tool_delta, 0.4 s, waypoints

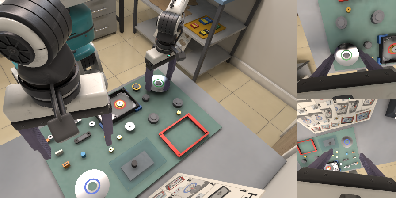R -105 388 186, 0 100 0, -96 0 -28, 105. L 94 603 571, 1 100 0, -78 0 -62, 97. Base. Camera 634, 7 78 62, 100 -9 0

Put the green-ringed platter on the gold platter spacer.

R500500500500501499500 L500500494500500500485 B499500500
